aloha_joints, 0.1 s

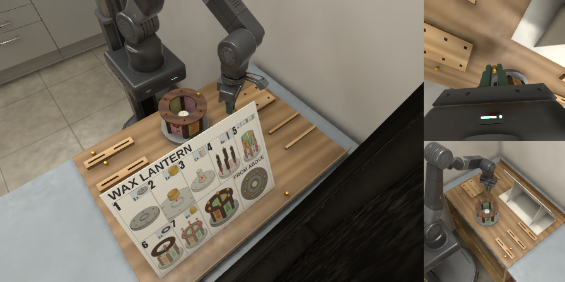R joints -14 35 88 0 56 -16, 545 54 131, 1 0 -100, 50 -87 0, 13. Torso joints 462. Base. Camera 944 -339 760, -44 35 -83, 61 79 1
[-0.243, 0.613, 1.536, 0.003, 0.984, -0.280, 0.11, 0.462, 0.000, 0.000, 0.000]

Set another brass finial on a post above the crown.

[-0.153, 0.505, 1.597, -0.001, 1.037, -0.368, 0.07, 0.462, 0.000, 0.000, 0.000]
